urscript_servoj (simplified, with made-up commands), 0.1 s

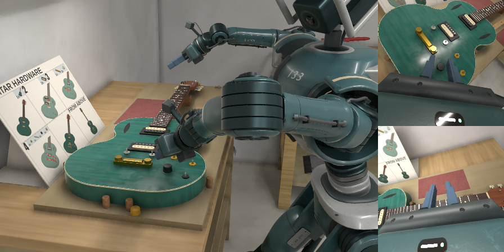R joints 90 109 -84 117 -110 44 28, 432 -540 209, 80 -16 -57, -20 -98 0, 23. L joints 118 41 -129 130 41 -23 -113, 423 29 128, 43 -65 -63, -83 -55 0, 30. Torso joints 382. Base. Camera 357 994 616, 1 -92 -39, -100 -1 1
right: servoj([1.5714, 1.9071, -1.4663, 2.0444, -1.9231, 0.7732, 0.4891])
right: rq_move(201)
left: servoj([2.0558, 0.7206, -2.2494, 2.2691, 0.7094, -0.4006, -1.9678])
left: rq_move(185)
set_torso([0.382])
set_base([0.000, 0.000, 0.0000])

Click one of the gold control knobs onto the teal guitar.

right: servoj([1.5729, 1.9064, -1.4617, 2.0435, -1.9184, 0.7780, 0.4858])
left: servoj([2.1368, 0.6707, -2.3431, 2.2717, 0.5515, -0.3471, -1.7641])
set_torso([0.381])
